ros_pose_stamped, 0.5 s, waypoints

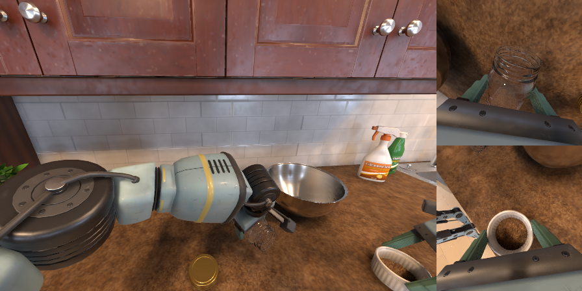R 413 -462 955, 29 50 -82, 87 -49 0, 89. L 563 -147 951, 36 -10 -93, -44 86 -27, 82. Camera 210 -10 1342, 93 -10 -34, -10 -99 0
right_pose: {position: {x: 0.4128, y: -0.4619, z: 0.9548}, orientation: {x: -0.824, y: -0.480, z: -0.262, w: 0.151}}
right_gripper: {position: 0.0888}
left_pose: {position: {x: 0.5632, y: -0.1474, z: 0.9508}, orientation: {x: -0.249, y: 0.950, z: -0.098, w: 0.162}}
left_gripper: {position: 0.0816}

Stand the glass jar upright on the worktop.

right_pose: {position: {x: 0.4127, y: -0.4621, z: 0.9550}, orientation: {x: -0.823, y: -0.480, z: -0.262, w: 0.151}}
right_gripper: {position: 0.0791}
left_pose: {position: {x: 0.5611, y: -0.1471, z: 0.9756}, orientation: {x: -0.255, y: 0.950, z: -0.102, w: 0.151}}
left_gripper: {position: 0.0715}
